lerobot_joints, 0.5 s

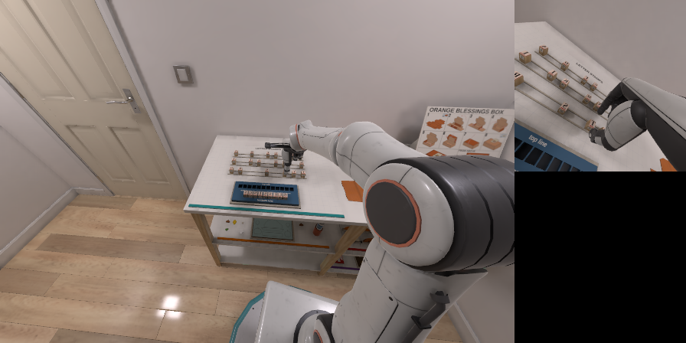R joints -20 10 108 -20 29 11, 644 207 73, 1 0 -100, 98 19 1, 23, tips 21 36 176, 22 98 178, 9 61 105, -14 57 94, -31 56 85. Torso joints 363. Base. Camera 20 179 633, 69 19 -70, 27 -96 0
{"j1.pos": -19.5, "j2.pos": 10.4, "j3.pos": 108.0, "j4.pos": -20.3, "j5.pos": 28.9, "j6.pos": 11.1, "grip.pos": 17, "thumb_x.pos": 20.9, "thumb_y.pos": 35.5, "thumb_z.pos": 176.3, "index_x.pos": 21.8, "index_y.pos": 97.9, "index_z.pos": 178.0, "middle_x.pos": 8.9, "middle_y.pos": 61.3, "middle_z.pos": 105.1, "ring_x.pos": -13.7, "ring_y.pos": 57.2, "ring_z.pos": 93.9, "little_x.pos": -30.6, "little_y.pos": 55.8, "little_z.pos": 84.6, "t1.pos": 363.3, "forward.pos": 0.0, "left.pos": 0.0, "turn_left.pos": 0.0}

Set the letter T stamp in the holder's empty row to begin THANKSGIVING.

{"j1.pos": -19.5, "j2.pos": 12.0, "j3.pos": 109.4, "j4.pos": -21.0, "j5.pos": 25.6, "j6.pos": 13.6, "grip.pos": 11, "thumb_x.pos": 21.0, "thumb_y.pos": 40.9, "thumb_z.pos": 176.3, "index_x.pos": 21.4, "index_y.pos": 90.3, "index_z.pos": 178.1, "middle_x.pos": 9.0, "middle_y.pos": 61.1, "middle_z.pos": 104.7, "ring_x.pos": -13.7, "ring_y.pos": 57.1, "ring_z.pos": 93.2, "little_x.pos": -30.3, "little_y.pos": 55.6, "little_z.pos": 84.3, "t1.pos": 363.3, "forward.pos": 0.0, "left.pos": 0.1, "turn_left.pos": 0.0}
